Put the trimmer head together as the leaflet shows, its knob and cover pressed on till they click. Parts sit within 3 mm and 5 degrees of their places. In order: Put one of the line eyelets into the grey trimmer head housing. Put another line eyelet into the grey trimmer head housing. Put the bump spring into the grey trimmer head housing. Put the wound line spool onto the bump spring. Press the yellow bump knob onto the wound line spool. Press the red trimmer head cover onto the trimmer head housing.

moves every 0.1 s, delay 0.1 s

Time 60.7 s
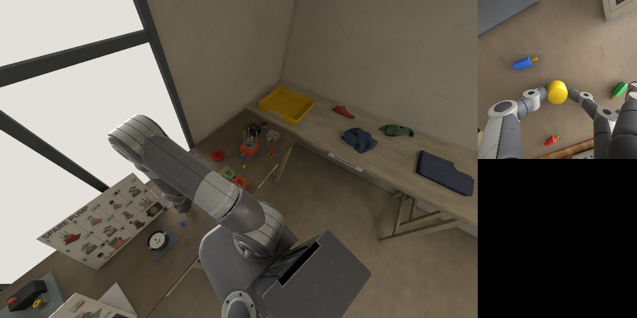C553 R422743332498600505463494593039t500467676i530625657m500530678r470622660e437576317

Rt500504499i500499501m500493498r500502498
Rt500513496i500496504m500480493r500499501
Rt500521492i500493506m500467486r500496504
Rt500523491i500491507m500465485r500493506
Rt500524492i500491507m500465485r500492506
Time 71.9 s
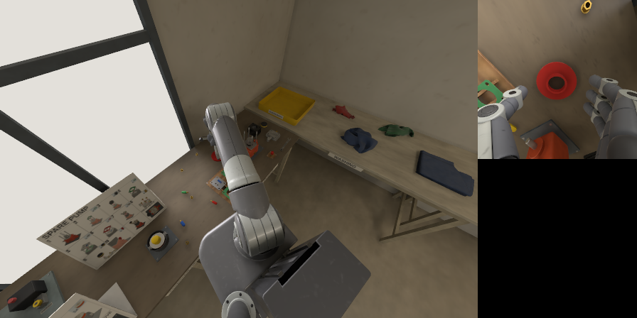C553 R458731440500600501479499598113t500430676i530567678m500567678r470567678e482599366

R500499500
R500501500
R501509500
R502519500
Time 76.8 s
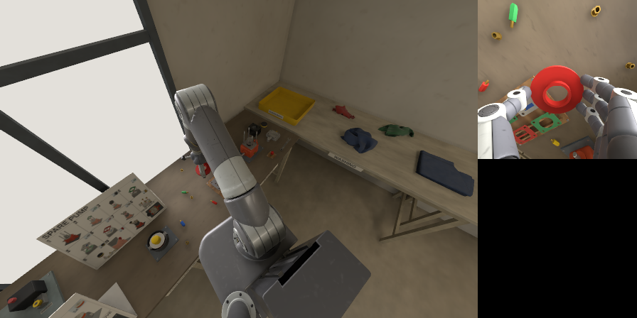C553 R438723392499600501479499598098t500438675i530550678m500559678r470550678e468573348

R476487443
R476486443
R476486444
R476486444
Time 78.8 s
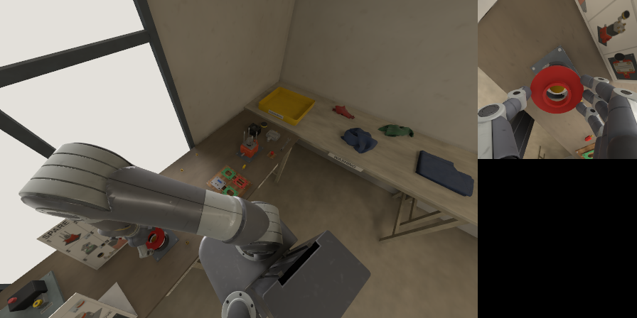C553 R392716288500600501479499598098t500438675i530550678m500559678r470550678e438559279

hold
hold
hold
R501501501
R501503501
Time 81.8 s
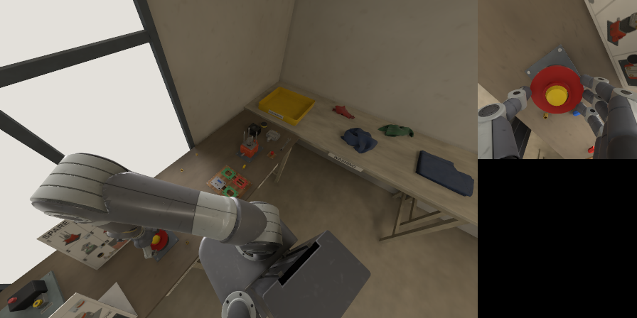C553 R392727288500600501479499598097t500438676i530550678m500559678r470549678e432567280

R500509500m500480499
R500511500t500541494i500480498r500481498
R501513500
R501515500
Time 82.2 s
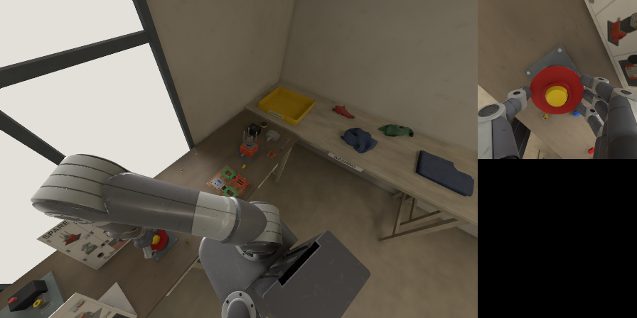C553 R392728288499600501479499598097t500439675i530549678m500558678r470549678e430568280

R500515500
R500515500
hold
hold
R500510501t500521499i500490499m500490500r500490499
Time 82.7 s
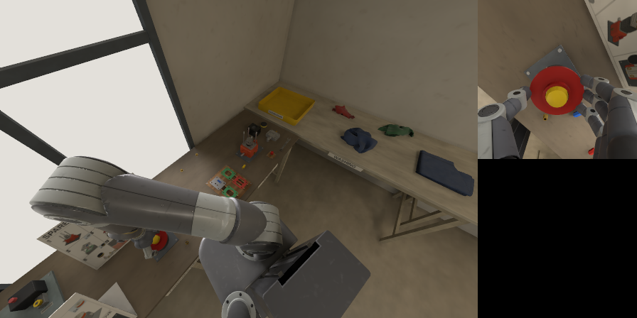C553 R391728288499600501479498598097t500439675i530550678m500559678r470549677e430568280

R501506501t500499500i500499500m500499500r500499500
R500503501t500499500i500501500m500501500r500501500
R501500500t500498500i500503500m500503500r500503500
R501499500t500498500i500504500m500504500r500504500
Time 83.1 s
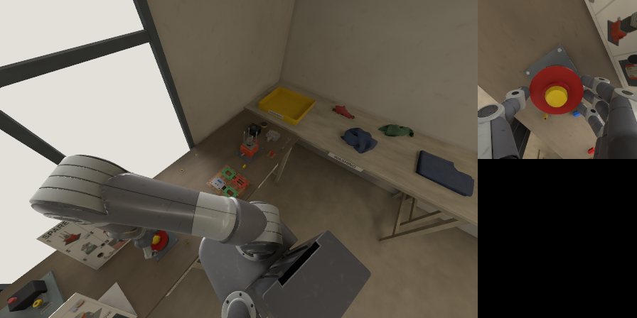C553 R392727288499600501479499598101t500436675i530551677m500560678r470551677e431568280

R500498500t500494500i500512500m500508500r500512500
R500490500t500490500i500518500m500510500r500517500
R500480500t500494500i500513500m500505500r500513500
R501470500t500498500i500506500m500501500r500507500
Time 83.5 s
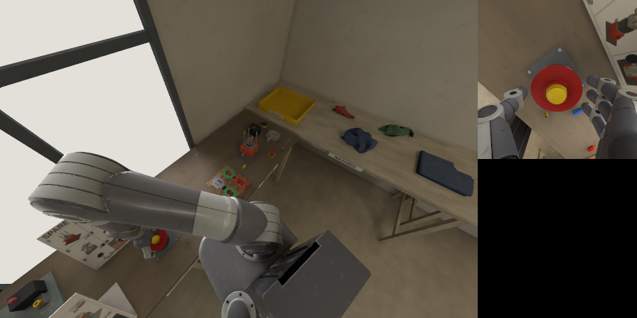C553 R393724288500600500479499598116t500429675i530566678m500569678r470565678e433566280

R500464500
R500462500
R500463500
R500468500
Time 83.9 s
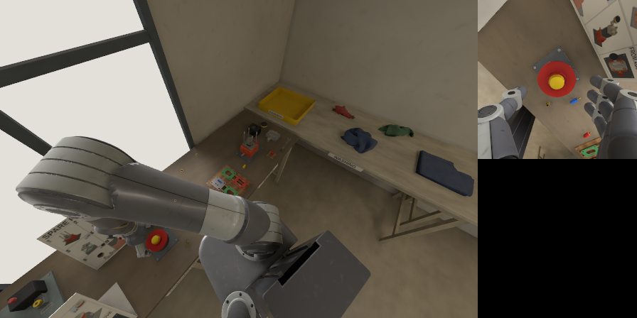C553 R392709288499600500479499598116t500429675i530568678m500569678r470568678e441556278

R500475500
R500487500
hold
hold
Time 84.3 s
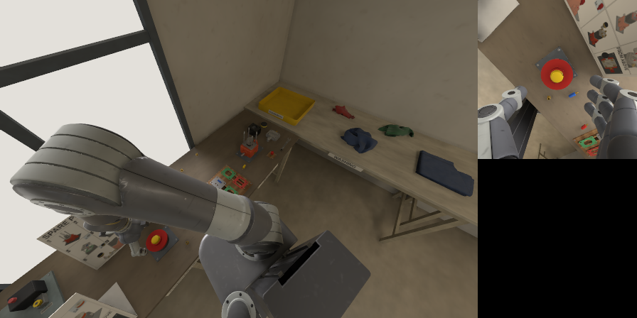C553 R392700288499600500479499598116t500429675i530568678m500569678r470568678e448549277

hold
hold
hold
hold
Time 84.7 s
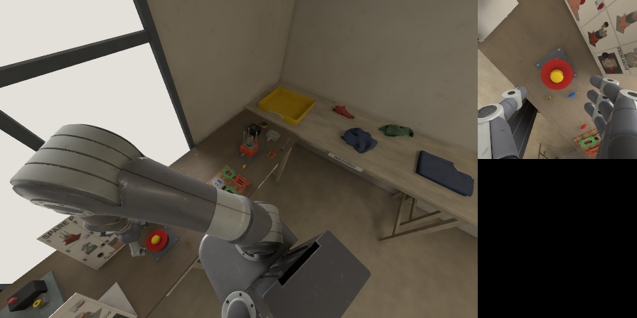C553 R392700288500600500479500598116t500429675i530568678m500569678r470568678e447549277

hold
hold
hold
hold
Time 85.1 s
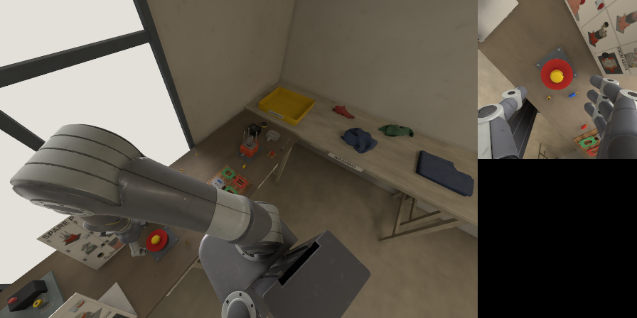C553 R392700288500600500479500598116t500429675i530568678m500569678r470568678e447549277

done
